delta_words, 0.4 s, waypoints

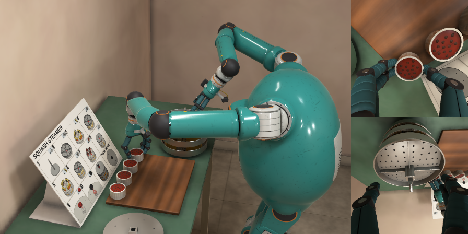R 92 909 1687, -57 82 8, -18 -2 -98, 126, tips 0 -73 146, 12 73 147, -12 73 147. L -141 1049 1565, -1 100 0, -78 -1 -62, 51, tips 0 35 145, 12 -33 147, -12 -33 147. Base. Camera 1097, 1 49 87, 100 -2 0

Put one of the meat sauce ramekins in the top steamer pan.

R up 9 close 16t500511499i500489500m500489500 L right 0 close 15t500487497i500510498m500511498 B500500500
